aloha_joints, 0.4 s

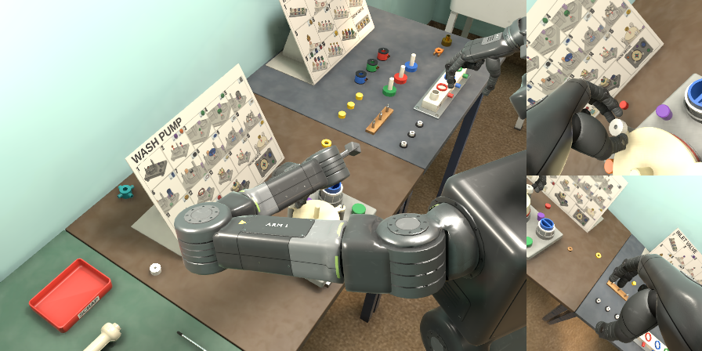R joints 59 64 -39 117 85 -79 6, 421 -250 1143, 0 0 -100, 76 65 0, 62, tips 15 9 124, 24 85 126, 6 85 125, -10 40 66, -22 39 60. L joints 68 50 -90 123 31 -86 96, 424 192 949, 1 0 -100, -95 -30 -1, 24, tips 15 -26 124, 23 -66 125, 7 -64 125, -10 -40 66, -21 -39 59. Torso joints 389. Base. Camera -332 608 1927, 63 -28 -72, -41 -91 1
[1.179, 0.868, -1.571, 2.149, 0.541, -1.502, 1.671, 0.25, 0.015, -0.026, 0.124, 0.023, -0.066, 0.125, 0.007, -0.064, 0.125, -0.010, -0.040, 0.066, -0.021, -0.039, 0.059, 1.036, 1.123, -0.677, 2.049, 1.479, -1.385, 0.106, 0.64, 0.015, 0.009, 0.124, 0.024, 0.085, 0.126, 0.006, 0.085, 0.125, -0.010, 0.040, 0.066, -0.022, 0.039, 0.060, 0.389, 0.000, 0.000, 0.000]

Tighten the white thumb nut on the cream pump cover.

[1.196, 0.924, -1.590, 2.157, 0.551, -1.363, 1.527, 0.22, 0.015, -0.024, 0.124, 0.023, -0.060, 0.125, 0.007, -0.062, 0.126, -0.010, -0.040, 0.066, -0.021, -0.039, 0.059, 1.035, 1.123, -0.677, 2.050, 1.479, -1.385, 0.107, 0.64, 0.015, 0.008, 0.124, 0.024, 0.085, 0.126, 0.006, 0.085, 0.125, -0.010, 0.041, 0.065, -0.021, 0.039, 0.059, 0.389, 0.000, 0.000, 0.000]
